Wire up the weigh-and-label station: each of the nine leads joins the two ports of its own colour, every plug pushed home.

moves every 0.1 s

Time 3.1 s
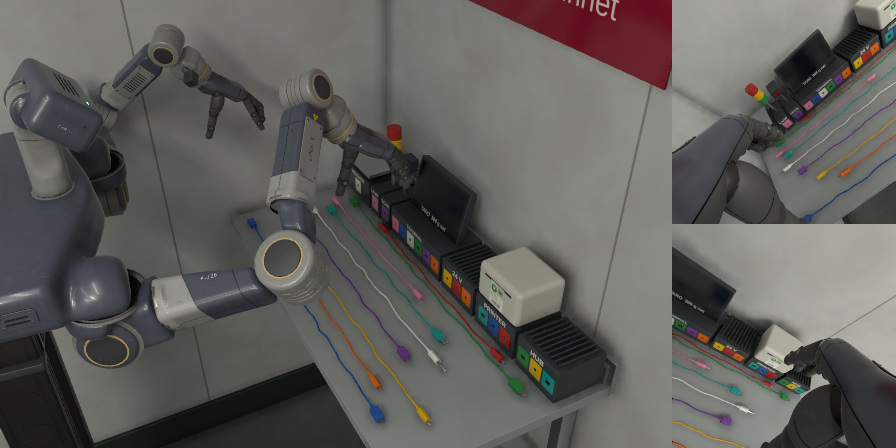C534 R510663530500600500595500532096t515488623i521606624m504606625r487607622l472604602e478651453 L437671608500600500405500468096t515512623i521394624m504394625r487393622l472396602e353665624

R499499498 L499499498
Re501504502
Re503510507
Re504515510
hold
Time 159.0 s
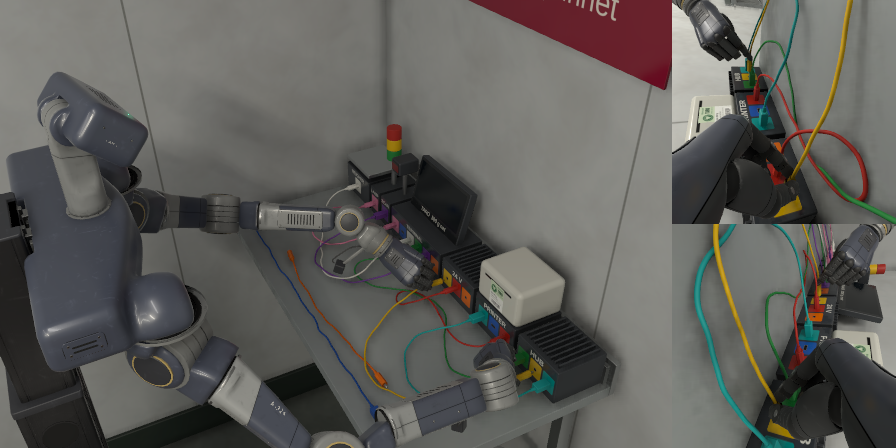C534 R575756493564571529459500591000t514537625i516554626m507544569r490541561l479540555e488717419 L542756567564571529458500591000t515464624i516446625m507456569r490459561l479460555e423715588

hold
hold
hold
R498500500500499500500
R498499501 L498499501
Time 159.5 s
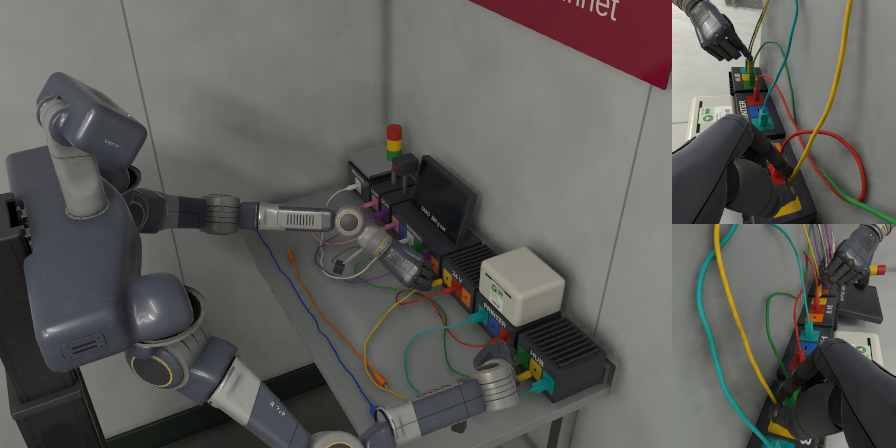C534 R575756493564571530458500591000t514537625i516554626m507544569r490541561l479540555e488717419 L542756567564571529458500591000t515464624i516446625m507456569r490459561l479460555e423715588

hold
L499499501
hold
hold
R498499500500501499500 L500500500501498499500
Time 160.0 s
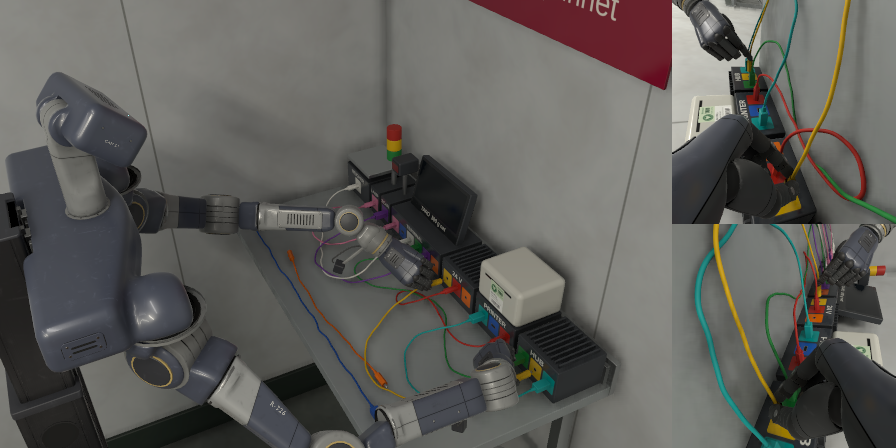C534 R575756493564571530458500591000t514537625i516554626m507544569r490541561l479540555e488717419 L542756568564571530458500591000t515464624i516446625m507456569r490459561l479460555e423715588

R498499502500502499500 L502500500501496499500
R503499504 L506500501500497499500
R509499506 L510499505e511494496
R510499505 L510499506
R509499504 L509499507
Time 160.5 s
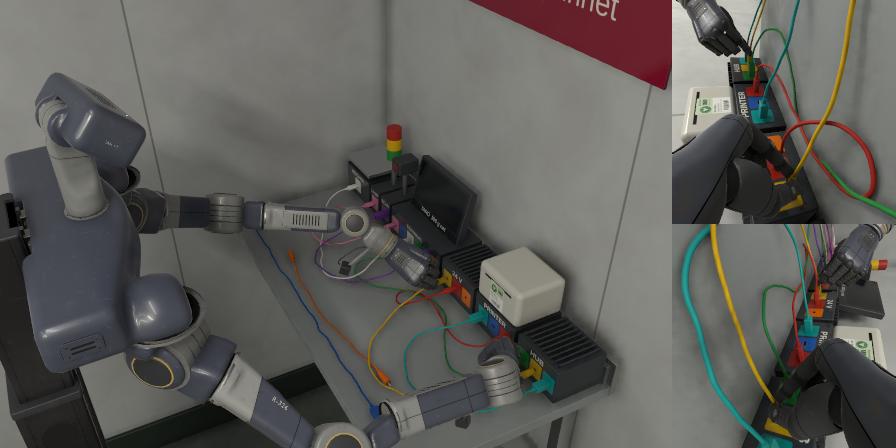C534 R578756495565571529460500592000t516537625i516553626m507544569r490541561l479540555e490716422 L545756569564570532455500589000t517464624i517446625m507456569r490459561l479460555e427713586

R510499505 L510499509
R512500505 L511499512
R514500506 L513500512
R516500505 L514501514
R514501505 L514501515
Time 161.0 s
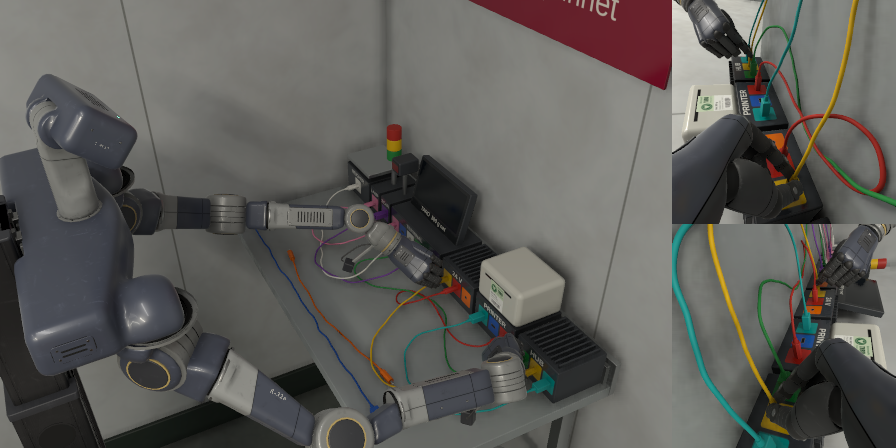C534 R580755496564571529459500591000t518536625i517552626m507544569r490541561l479540555e493713427 L547756569564571530456501590000t518465625i517448625m507456569r490459561l479460555e430712583

R512502504 L512502514
R504503500 L504502507
R496502497 L497501501
R495502497e494505487 L496501499
hold
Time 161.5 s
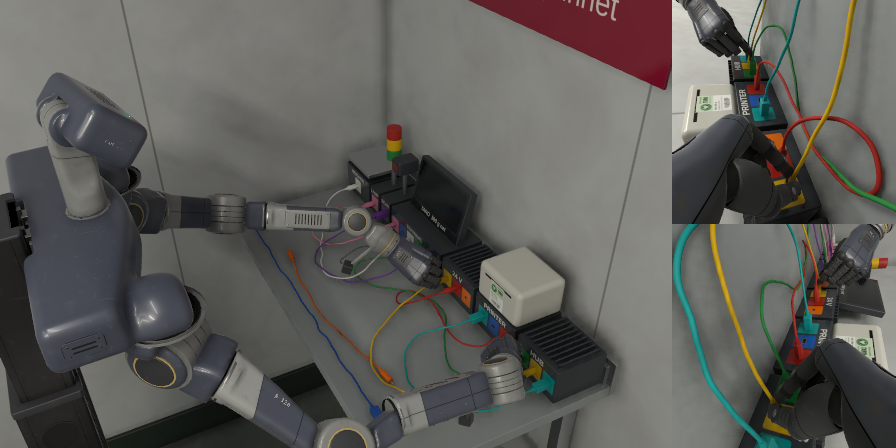C534 R579756496565570529460500592000t516536625i516553626m507544569r490541561l479540555e491715424 L546756569564570532455501589000t516465624i517447625m507456569r490459561l479460555e428713586

hold
R498499499
hold
R497498499t500506498m500500499 L498499501m500500499r500499500
R492493497t501503499i501498499m500500501r500500501l500499501 L493494498t499497499i500501500m500500501r500500501
